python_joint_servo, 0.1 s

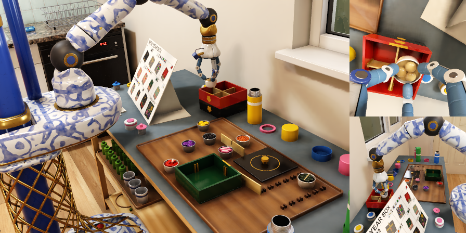R joints 1 52 3 70 -3 58 -75, 639 6 160, -1 -1 -100, 22 98 -1, 36, tips 0 -25 146, 23 13 146, -22 13 147. Torso joints 556. Base. Camera -196 -1299 725, 40 81 -43, 87 -48 -8
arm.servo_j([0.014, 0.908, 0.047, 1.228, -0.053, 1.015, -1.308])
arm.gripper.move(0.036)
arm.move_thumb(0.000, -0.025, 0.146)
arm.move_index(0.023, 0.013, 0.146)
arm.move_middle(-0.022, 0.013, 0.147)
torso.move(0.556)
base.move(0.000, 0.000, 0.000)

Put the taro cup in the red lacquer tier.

arm.servo_j([0.007, 0.929, 0.055, 1.206, -0.055, 1.003, -1.314])
arm.gripper.move(0.021)
arm.move_thumb(0.000, -0.015, 0.142)
arm.move_index(0.009, 0.006, 0.140)
arm.move_middle(-0.009, 0.005, 0.141)
